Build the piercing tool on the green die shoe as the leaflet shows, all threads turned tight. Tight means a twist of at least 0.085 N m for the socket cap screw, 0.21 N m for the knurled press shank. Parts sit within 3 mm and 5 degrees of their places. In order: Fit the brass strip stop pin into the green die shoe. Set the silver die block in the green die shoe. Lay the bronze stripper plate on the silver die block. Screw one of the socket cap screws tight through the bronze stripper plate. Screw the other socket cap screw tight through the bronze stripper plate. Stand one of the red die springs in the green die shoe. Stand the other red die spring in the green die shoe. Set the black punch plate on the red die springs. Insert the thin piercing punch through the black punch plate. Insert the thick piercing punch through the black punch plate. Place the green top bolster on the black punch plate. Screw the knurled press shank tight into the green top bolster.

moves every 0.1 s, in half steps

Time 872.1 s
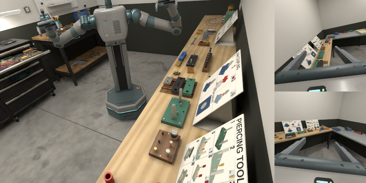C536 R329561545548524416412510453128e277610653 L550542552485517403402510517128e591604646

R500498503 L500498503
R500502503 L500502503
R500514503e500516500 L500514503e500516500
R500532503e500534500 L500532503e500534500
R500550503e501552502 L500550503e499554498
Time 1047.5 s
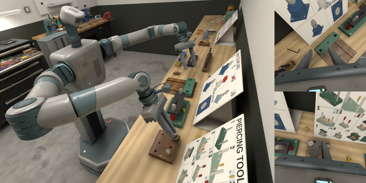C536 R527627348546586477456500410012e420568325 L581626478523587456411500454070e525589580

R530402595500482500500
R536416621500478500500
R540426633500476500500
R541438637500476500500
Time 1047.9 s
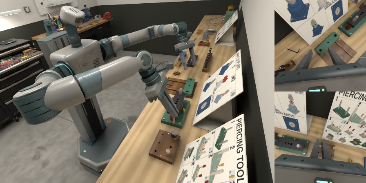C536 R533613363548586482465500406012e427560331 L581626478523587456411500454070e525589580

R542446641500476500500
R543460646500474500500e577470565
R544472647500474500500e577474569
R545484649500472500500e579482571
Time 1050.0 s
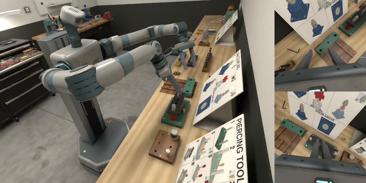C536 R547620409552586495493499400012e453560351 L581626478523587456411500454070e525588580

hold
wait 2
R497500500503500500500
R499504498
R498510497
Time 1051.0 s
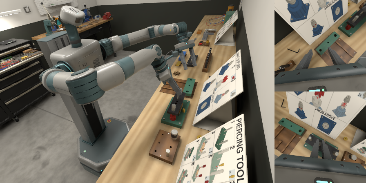C536 R547625408551586496493500400012e453563350 L581626478523587456411500454070e525588580

R497554500
R497548500
R497538500
Re507512502
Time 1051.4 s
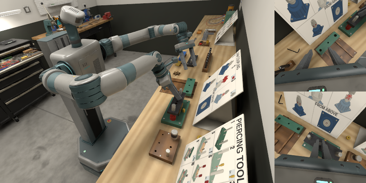C536 R547632408551586496493500400012e454567349 L581626478523587456411500454070e525588580

R497510500
hold
hold
hold
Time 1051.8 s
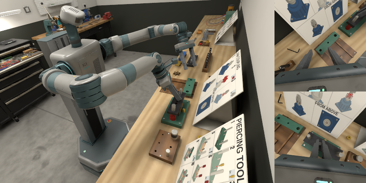C536 R547633408551586496493500400012e454567349 L581626478523587456411500454070e525588580

R497500500500500500510
R497500500500500500509
hold
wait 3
R496466495
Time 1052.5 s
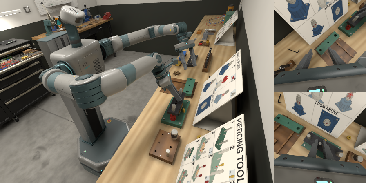C536 R547633409551586496493500400021e454567349 L581626478523587456411500454070e525588580

R493436488500502500503
R483418458500508500500
R469420423500514500503
R457434390500520500500e433470451
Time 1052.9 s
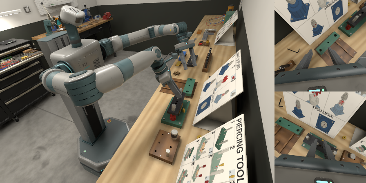C536 R546624404551586495490500401027e451563347 L581626478523587456411500454070e525588580

R450448367500524500500e421478442
R448458359500526500500e417484440
R446466355500528500500e418494442
R445474354500528500500e417500443
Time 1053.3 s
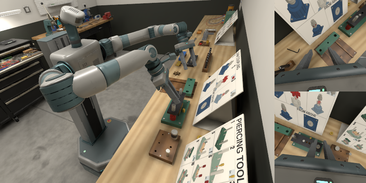C536 R539617384550586488477500403027e438559338 L581626478523587456411500454070e525589580

R443484352500528500500e418508444
R442496351500528500500e420514448
R445506351500528500505e423520451
R443516352500528500500e425526454
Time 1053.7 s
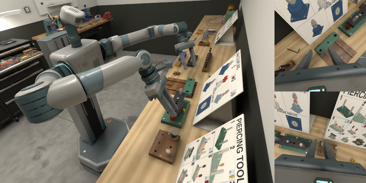C536 R531615362548586482464500407032e425561330 L581626478523587456411500454070e525588580

R446526355498526501500e429530459
R449546370498524501500e439538463
R457566390498520501500e451544469
R469584426500514500500e469548476
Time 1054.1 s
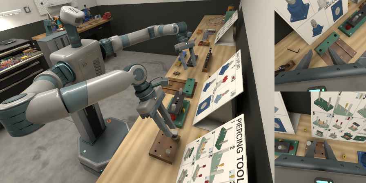C536 R523621341545586475452500412032e415566324 L581626478523587456411500454070e525589580

R481590459
R492568483
R496542495
hold
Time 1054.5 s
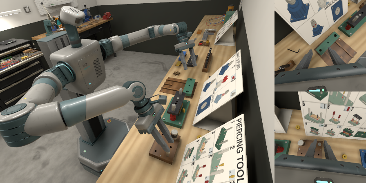C536 R522633336544586474449500414032e413572321 L581626478523587456411500454070e525589580

hold
hold
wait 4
R500498503
hold
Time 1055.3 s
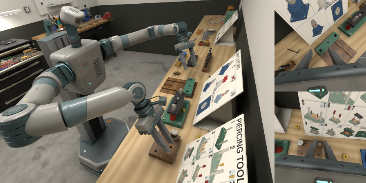C536 R522634336544586474449500414032e413572321 L581626478523587456411500454070e525589580

hold
hold
hold
R497516500
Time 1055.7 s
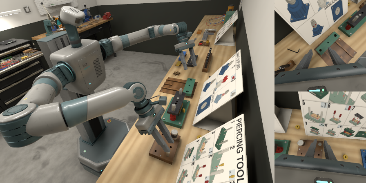C536 R522634336544586474449500414032e413572321 L581626478523587456411500454070e525589580

R498534497499502498496
R498548497
R498546497
R497534500500500500500
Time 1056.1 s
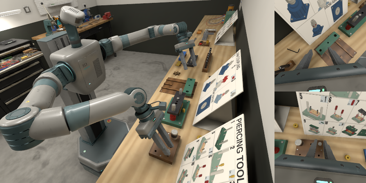C536 R522640336544586473448500414028e413575321 L581626478523587456411500454070e525589580

hold
hold
R498500501500500500472
hold
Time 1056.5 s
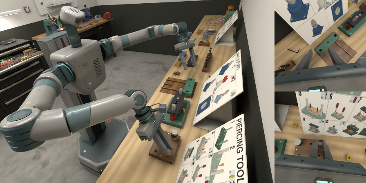C536 R522642336544586473448500414016e413576321 L581626478523587456411500454070e525589580

hold
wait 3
R497478500
R498456501
R498434501e500464507
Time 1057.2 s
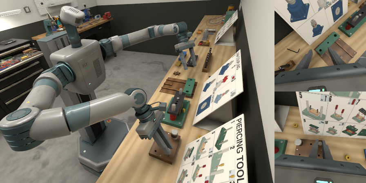C536 R522639336544586473448500414016e413575321 L581626478523587456411500454070e525589580

R500422510500496500500e506458511
R511416537500488500500
R521414567500478500500
R530414595500468500500
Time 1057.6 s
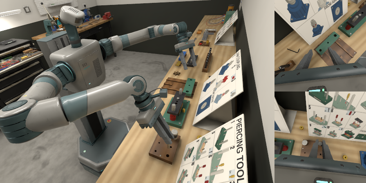C536 R524627341546586476454500411016e414569322 L581626478523587456411500454070e525589580

R537416615500462500500
R540420625500458500500
R541424630500456500500e556460538
R541432634500454500500e561464541
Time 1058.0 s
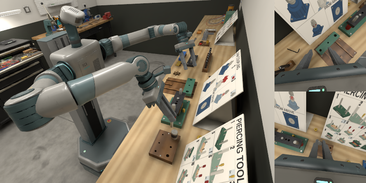C536 R530615360549586486474500403016e421563327 L581626478523587456411500454070e525589580

R541442637500454500500e563468543
R543450643502452499500e567478545
R544462645502452499500e571484547
R544472647502450499500
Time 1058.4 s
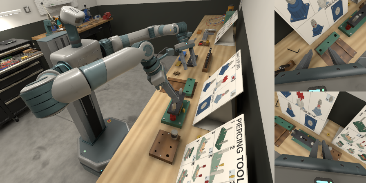C536 R537608381551586499498500400016e430558334 L581626478523587456411500454070e525589580

R541484644502452499500
R536516623502458499500
R527546595500468497500
R515572559500480500500
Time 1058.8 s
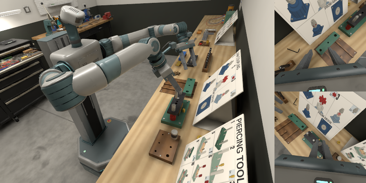C536 R542611399550586510519500402016e441559340 L581626479523587456411500454070e525588580

R506578531
R500558513
R498534504502498499500
hold
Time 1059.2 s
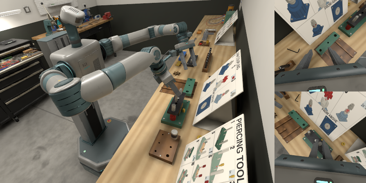C536 R543619402550586511522500403016e444565340 L581626478523587456411500454070e525588580

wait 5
R496498498
hold
hold
R496500495
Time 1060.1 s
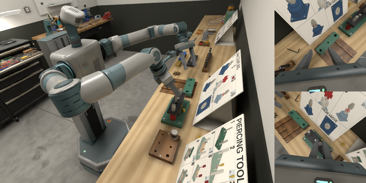C536 R543620402550586512523500403016e443566340 L581626478523587456411500454070e525588580

R496502495
R496502495
R498502497499500498500
hold
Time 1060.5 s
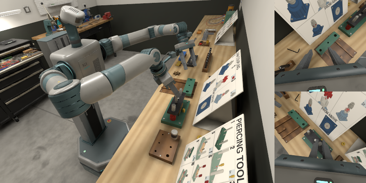C536 R543620401550586512523500403016e443566339 L581626478523587456411500454070e525588580

hold
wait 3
R497500500501500502500
R497504500
R497512500
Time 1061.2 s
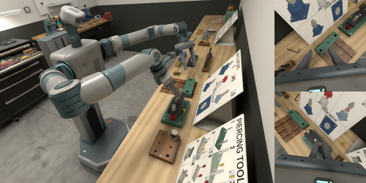C536 R543621401550586512523500403016e443566339 L581626478523587456411500454070e525588580

R497526500e504512499
R497538500e503516498
R497548500
R497552500
